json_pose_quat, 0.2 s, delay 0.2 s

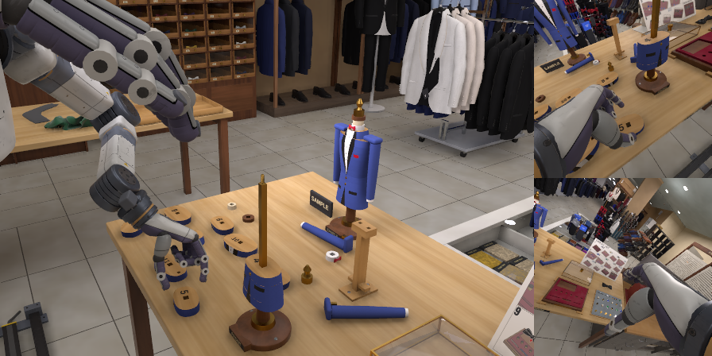R 448 -431 1367, 32 11 -94, 89 32 34, 96, tips 15 -12 123, 21 106 124, 4 106 125, -13 107 122, -28 104 102. L 397 90 909, 14 -40 -91, -95 -32 0, 37, tips 15 -11 124, 15 -83 126, 6 -43 74, -10 -40 66, -22 -39 60. Camera 551 -670 1458, 1 92 -40, 100 -1 0
{"right": {"position": [0.448, -0.431, 1.367], "rotation": [0.098, 0.567, 0.806, 0.139], "gripper": 0.096, "thumb": [0.015, -0.012, 0.123], "index": [0.021, 0.106, 0.124], "middle": [0.004, 0.106, 0.125], "ring": [-0.013, 0.107, 0.122], "little": [-0.028, 0.104, 0.102]}, "left": {"position": [0.397, 0.090, 0.909], "rotation": [0.127, 0.794, -0.567, 0.177], "gripper": 0.037, "thumb": [0.015, -0.011, 0.124], "index": [0.015, -0.083, 0.126], "middle": [0.006, -0.043, 0.074], "ring": [-0.010, -0.040, 0.066], "little": [-0.022, -0.039, 0.060]}}

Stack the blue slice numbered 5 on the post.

{"right": {"position": [0.449, -0.431, 1.367]}, "left": {"position": [0.398, 0.090, 0.868], "rotation": [0.127, 0.794, -0.567, 0.176], "gripper": 0.029, "thumb": [0.015, -0.016, 0.124], "index": [0.015, -0.075, 0.126], "middle": [0.006, -0.043, 0.073], "little": [-0.021, -0.040, 0.059]}}
